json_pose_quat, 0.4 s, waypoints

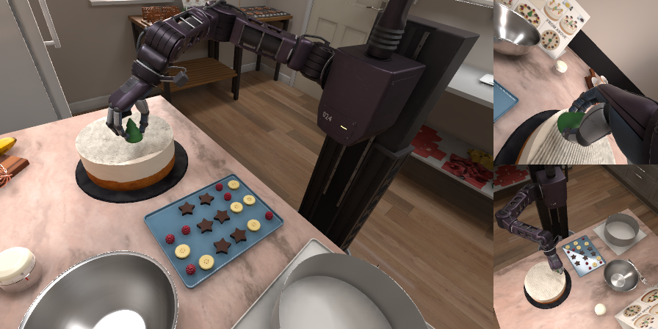R 621 -163 170, 3 1 -100, 99 12 3, 24, tips 13 20 104, 20 56 105, 5 58 105, -8 35 50, -18 35 45. Base. Camera 705 366 527, -47 -59 -66, -83 54 11
{"arm": {"position": [0.621, -0.163, 0.170], "rotation": [0.008, 0.664, 0.747, 0.014], "gripper": 0.024, "thumb": [0.013, 0.020, 0.104], "index": [0.020, 0.056, 0.105], "middle": [0.005, 0.058, 0.105], "ring": [-0.008, 0.035, 0.050], "little": [-0.018, 0.035, 0.045]}, "base": [0.000, 0.000, 0.000]}

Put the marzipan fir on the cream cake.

{"arm": {"position": [0.626, -0.257, 0.170], "rotation": [0.012, 0.736, 0.677, 0.011], "gripper": 0.010, "thumb": [0.013, 0.025, 0.104], "index": [0.020, 0.054, 0.104], "middle": [0.005, 0.056, 0.104]}}
